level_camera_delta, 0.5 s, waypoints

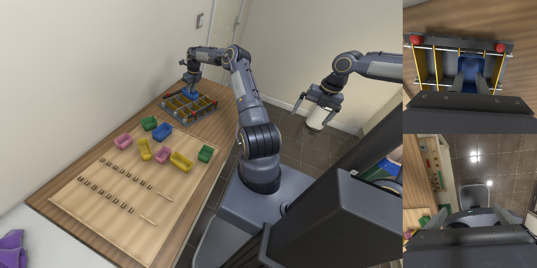R 498 411 580, 0 100 0, 90 0 -43, 110. L 26 615 980, 0 100 0, 68 0 73, 28. Base. Camera 695, 10 70 71, 99 -15 0

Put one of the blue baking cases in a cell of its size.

R500500500500500500500 L500533500500500500502 B500500500
